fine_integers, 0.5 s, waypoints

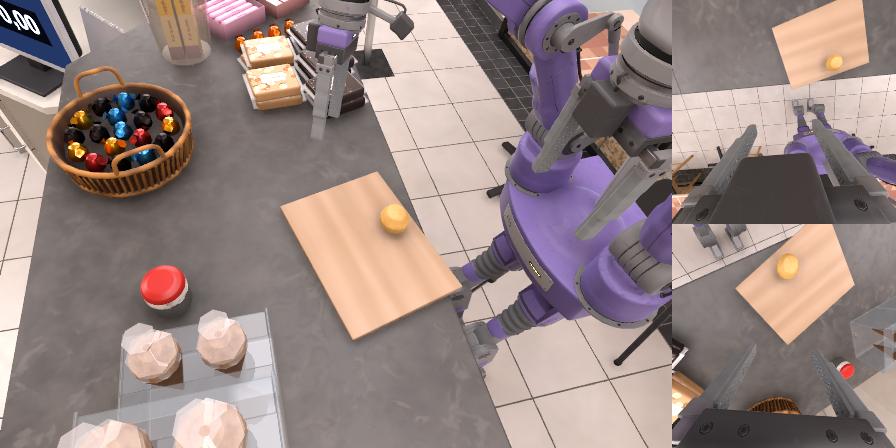R 544 -50 171, 16 25 -95, 48 83 30, 80. L 350 222 279, 0 0 -100, 0 -100 0, 80. Camera 665 445 616, -17 -55 -82, -97 22 5
54366,-4984,17120,7836,29158,4410,8000,34953,22236,27884,31414,1,2,8000

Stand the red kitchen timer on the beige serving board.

63003,-502,13889,17795,23069,10863,8000,34909,22232,27896,31416,2,1,8000
